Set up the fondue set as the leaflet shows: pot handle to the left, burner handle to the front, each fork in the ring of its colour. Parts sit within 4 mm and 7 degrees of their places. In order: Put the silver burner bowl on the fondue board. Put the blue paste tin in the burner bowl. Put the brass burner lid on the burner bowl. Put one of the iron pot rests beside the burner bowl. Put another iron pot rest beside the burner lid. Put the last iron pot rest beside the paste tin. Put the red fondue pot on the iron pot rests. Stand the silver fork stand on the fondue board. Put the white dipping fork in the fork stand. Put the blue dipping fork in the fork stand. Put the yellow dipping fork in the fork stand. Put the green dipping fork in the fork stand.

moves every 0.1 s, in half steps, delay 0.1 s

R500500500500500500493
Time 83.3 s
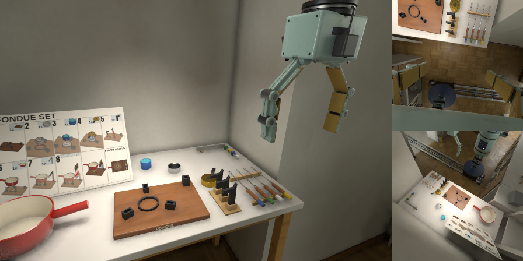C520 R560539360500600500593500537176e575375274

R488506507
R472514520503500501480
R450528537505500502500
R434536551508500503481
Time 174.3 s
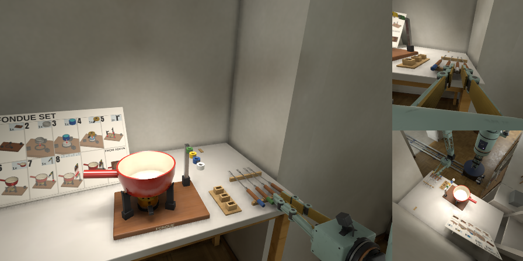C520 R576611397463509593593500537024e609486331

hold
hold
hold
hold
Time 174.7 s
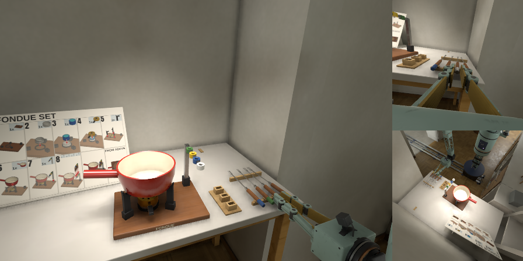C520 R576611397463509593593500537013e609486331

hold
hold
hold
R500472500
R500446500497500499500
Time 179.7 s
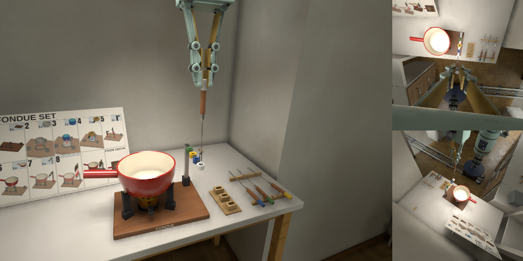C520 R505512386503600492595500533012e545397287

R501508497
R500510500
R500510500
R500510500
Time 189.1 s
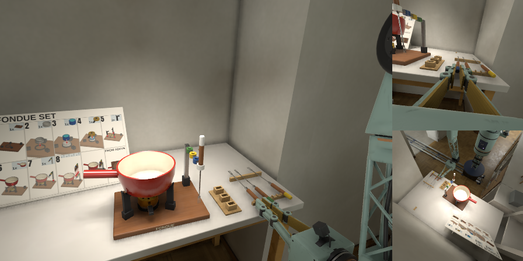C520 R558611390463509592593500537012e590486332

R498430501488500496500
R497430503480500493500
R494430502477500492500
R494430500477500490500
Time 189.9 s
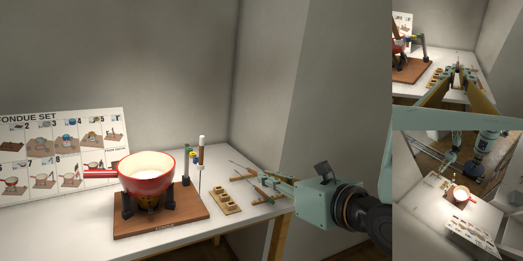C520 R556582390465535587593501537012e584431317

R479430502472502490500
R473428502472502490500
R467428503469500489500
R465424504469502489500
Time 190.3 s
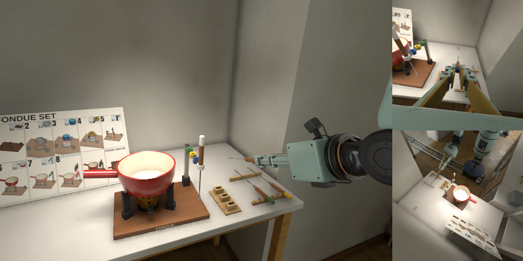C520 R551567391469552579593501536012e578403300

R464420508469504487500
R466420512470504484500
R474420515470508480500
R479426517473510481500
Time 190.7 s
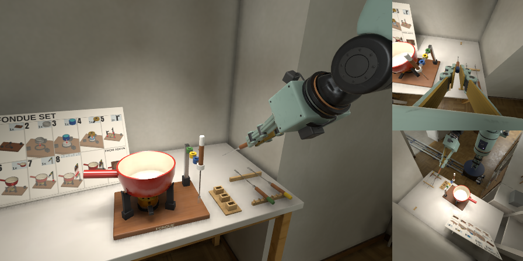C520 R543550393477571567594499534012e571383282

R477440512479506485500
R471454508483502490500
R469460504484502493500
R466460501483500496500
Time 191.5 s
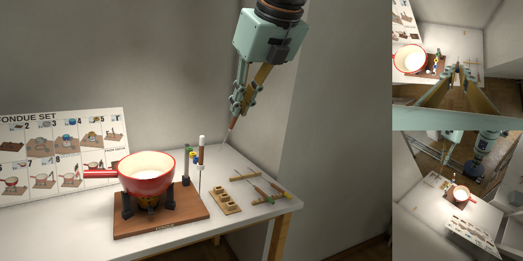C520 R527528393488590541595497532012e562376271

R430430498471498497500
R434428503469498493500
R444434506471500492500
R451438507474500493500
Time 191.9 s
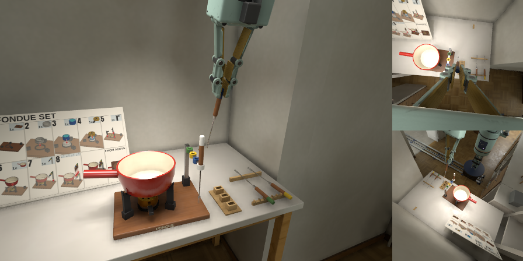C520 R514514393492597523594500533012e555381274

R457444507475500493500
R462454507478500494500
R466474507479502491500
R476498503477502492500
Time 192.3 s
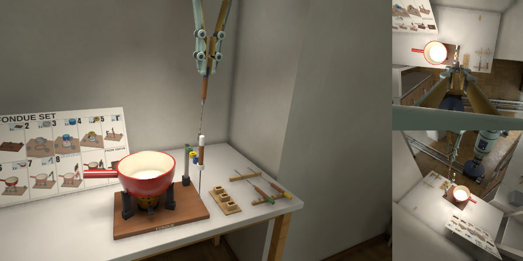C520 R505502394498600506594500533012e548391283

R482524503477500492500
R493542503483500494500
R499546503
R503538501
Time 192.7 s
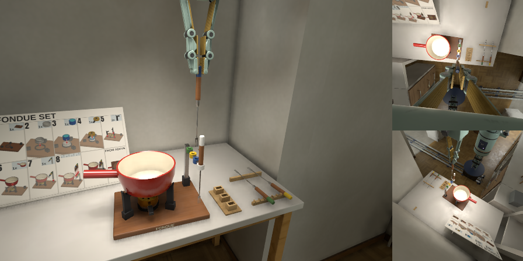C520 R502506394503600492594500533012e543405293

R503524501
R501512502
R501506502
R500502500
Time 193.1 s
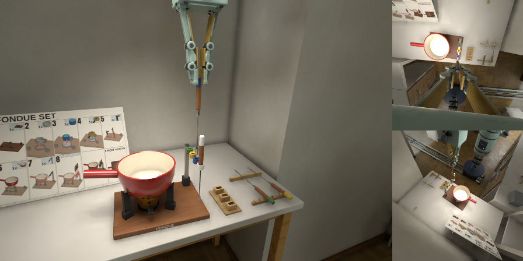C520 R502511394503600492595500533012e543405293

hold
hold
hold
R500502500
R501506497
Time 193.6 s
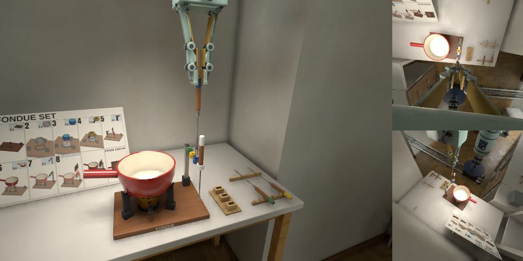C520 R502511394503600492595500533012e543405293

R500508496
R501510497
R500510500
R500510500
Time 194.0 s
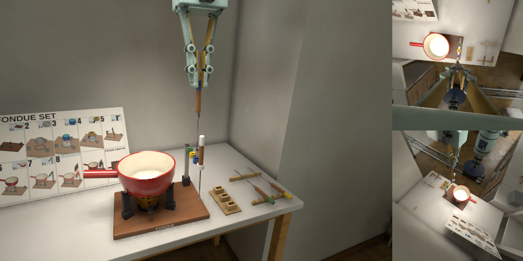C520 R502513393503600492595500533012e543405293

R500510500
R500510500
R500510500
hold
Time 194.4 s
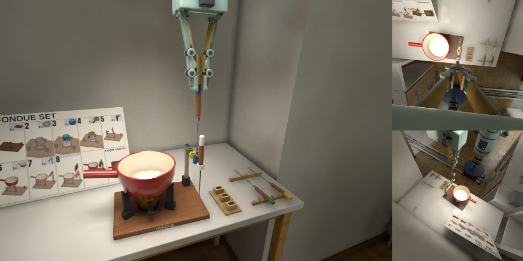C520 R502515394503600492595500533012e543406293

hold
hold
R500526500
R500552500
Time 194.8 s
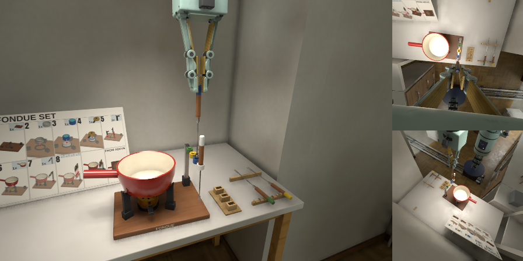C520 R502517393503600492595500533012e542406293

R500570500
R502568499
R501566497505500502500
R501566497
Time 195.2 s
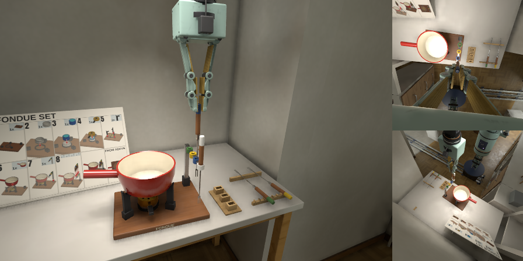C520 R502533393503600492595500533012e541410296

R501556497505500502500
R501548497505500502500
R501532497
R501520497
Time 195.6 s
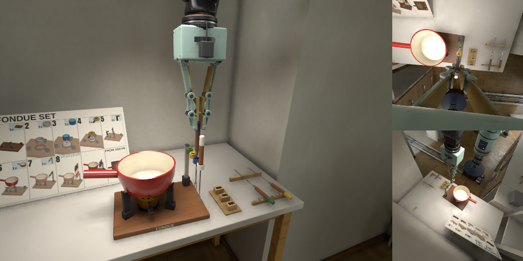C520 R502543393501600495595500533012e541411297

R500512500503500501500
R500506500
hold
R500500500
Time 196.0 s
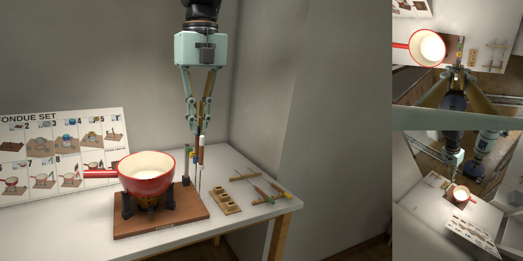C520 R503545393501600496595500533012e541411296

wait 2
R500508500
R500514500
R500518500
R500514500
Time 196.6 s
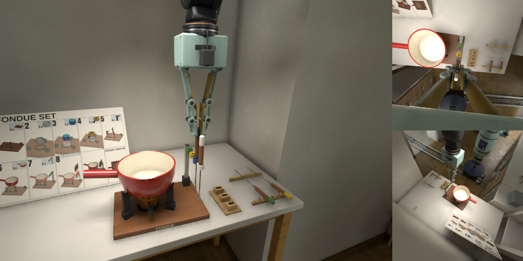C520 R503547393501600496595500533012e541412297

hold
R500502500
hold
hold
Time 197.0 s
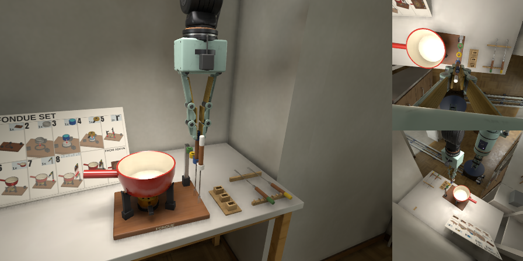C520 R503549393501600496595500533012e541412297

R500500500500500500514
hold
hold
hold
hold
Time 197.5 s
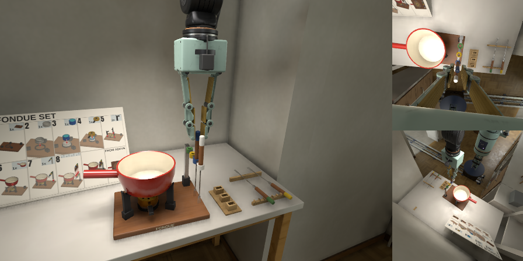C520 R503549393501600496595500533027e541412297

hold
R500474500
R501450502
R507440501510500504500
R517456504523500508500
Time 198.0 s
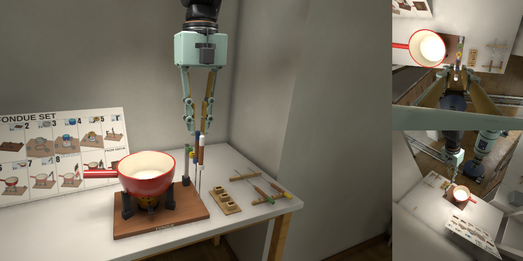C520 R503542393501600497595500533027e543406294

R538482502530500509500
R554514506532500511500
R573540509532500511500
R588544509534500510500
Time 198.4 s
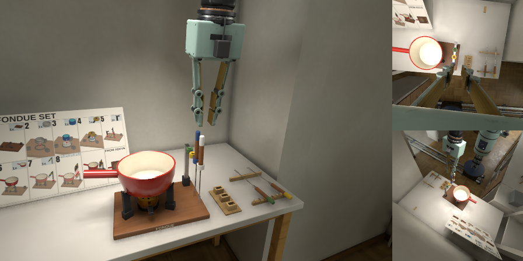C520 R511541394493598519594500533027e552392285

R605548513536502505500
R611548518538504502500
R590540513531502502500
R562532505523500504500
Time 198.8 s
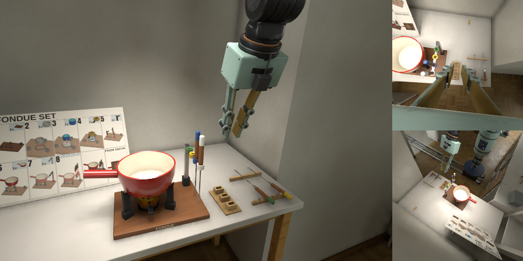C520 R533551398489589543595496531027e563388284

R546532501519500505497
R542530502520500507500
R539528506520496511500
R529530501519496514500
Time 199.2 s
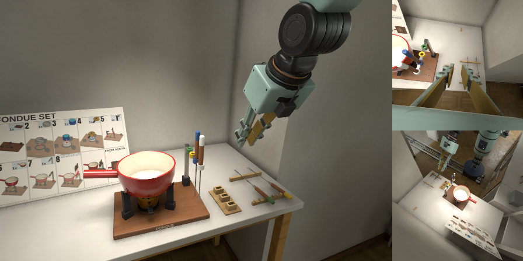C520 R542557398485581557595496531024e569390288

R532538498521494515500
R549548497528494515500
R565554500532494515500
R575554504535496516500
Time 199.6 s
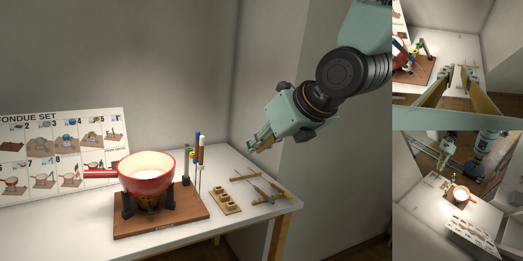C520 R551566398475568569594500535024e579401299

R581554508536498515500
R583554507536500514500
R578552507536500514500
R576550506536498514500
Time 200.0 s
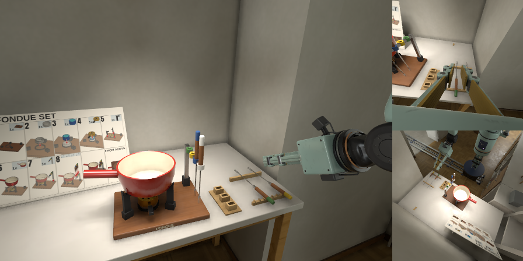C520 R567577399468547582593501536024e597424314

R574550507535498512500
R565554506535500512500
R552556505535500512500
R536558503531500511500
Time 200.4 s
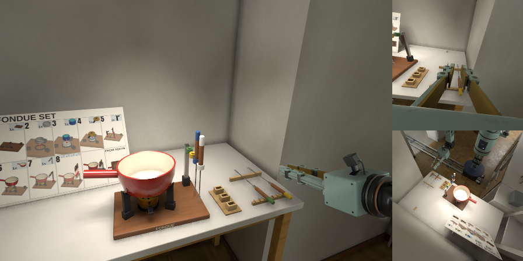C520 R582589401464521591593500537024e613453324

R520554501523500510500
R506544500515500505500
R503532501
R502518499
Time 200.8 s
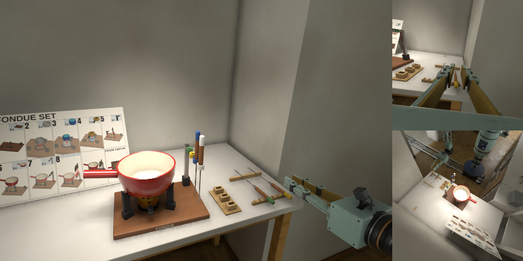C520 R585598401462510592593500538023e618472328

R502512499500502500500
hold
hold
hold
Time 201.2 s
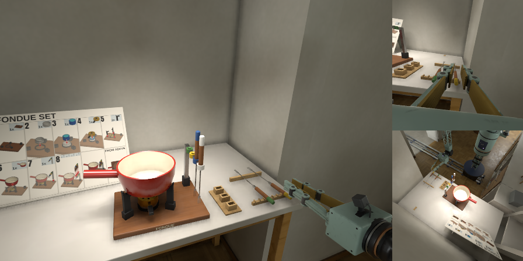C520 R585600401463509592593500537024e617474329

R501518502
R504536505
R504544505
R502540499
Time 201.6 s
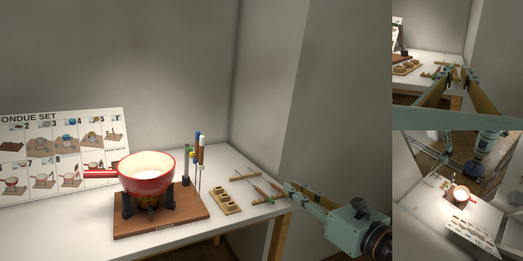C520 R586606401463509592593500537024e618480329

R499532498
R500522500
R500512500
hold
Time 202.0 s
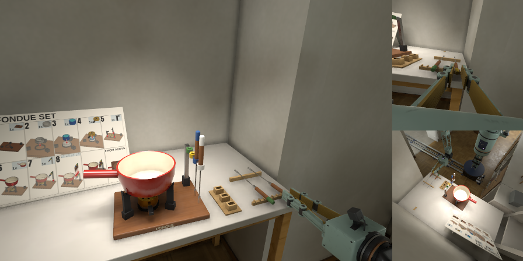C520 R586611401463509593593500537023e618486330

hold
R500500500500500500477
hold
hold
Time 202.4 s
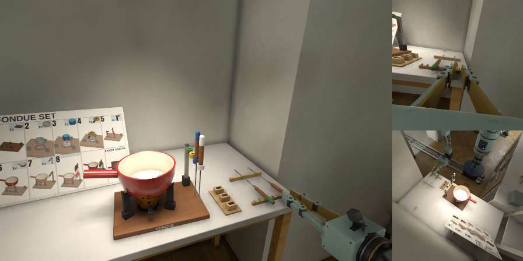C520 R586611401463509592593500537015e618486330

hold
hold
hold
hold
hold
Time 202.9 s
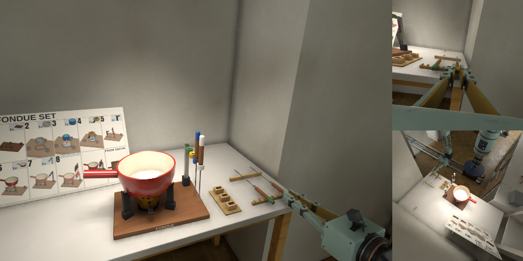C520 R585611401463509592593500537012e618486330

R503472501
R503444501497502499500
R491430499490500496500
R483428500480500493500
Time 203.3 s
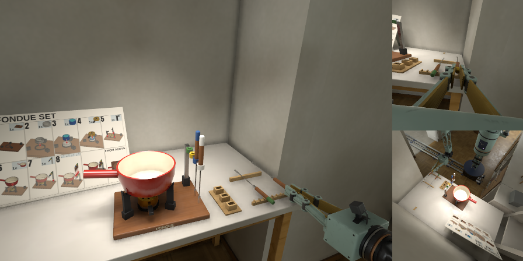C520 R585602401464512592593500537012e617474329

R468428502475500491500
R455430501474500489500
R447434502472500490500
R442434502472500490500
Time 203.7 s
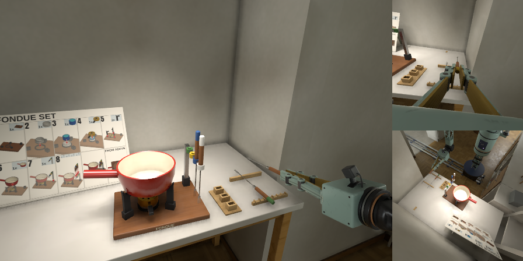C520 R577587401465530589593501536012e606444322

R441432503471500488500
R441432504471502488500
R441430503469502489500
R435426500468502489500
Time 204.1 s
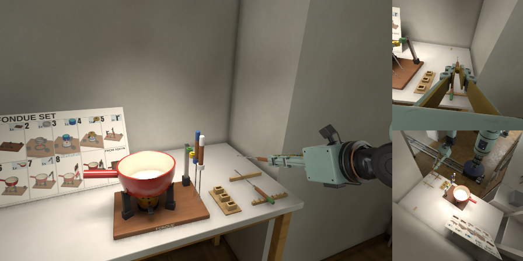C520 R564572402468549581593501536012e591415309

R429420501467500488500
R433416506466502486500
R445412514467506483500
R464424512474508483500
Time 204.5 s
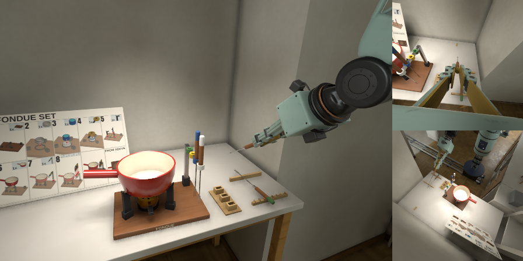C520 R550554403475569568594500534012e577392291

R482448509481508484500
R494466507488506487500
R498472505491506489500
R488466503487504490500
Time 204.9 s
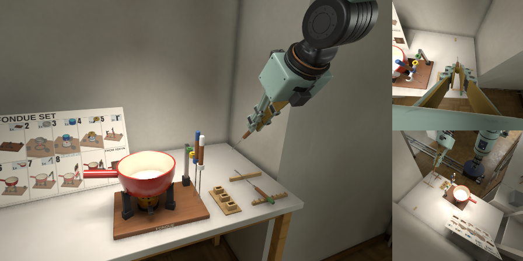C520 R547545405486578561595494530012e572385283

R463450504481502490500
R442438502475500493500
R423432497471498497500
R406434491470494501500
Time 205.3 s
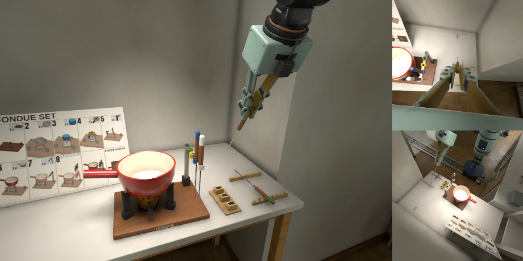C520 R533531404490589544595495531012e565381278

R399434491470494501500
R407428495470496499500
R422428499471498497500
R436434502472500496500
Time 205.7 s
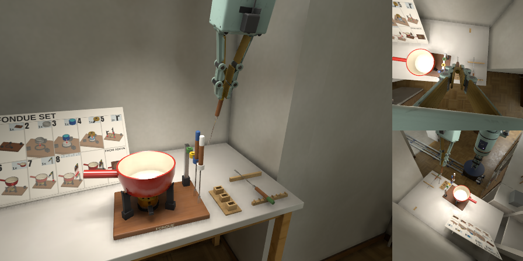C520 R516516402492596525594499533012e556385279

R443440504476500495500
R448446506477500492500
R455454505478500494500
R461464505478500494500
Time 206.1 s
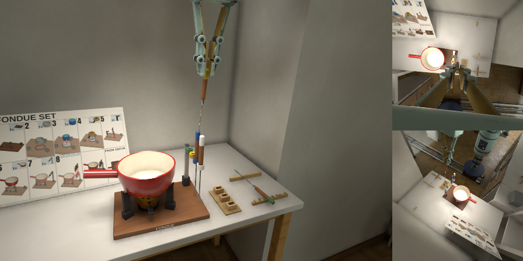C520 R504503403497600509594500533012e548395287

R469484504480502493500
R476510503479502491500
R486534503482500492500
R494548502488500496500
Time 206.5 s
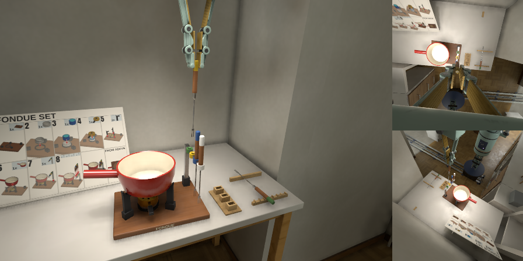C520 R499503403502600495594499533012e541413298

R503546501
R503536503498500501500
R501522502
R500512500
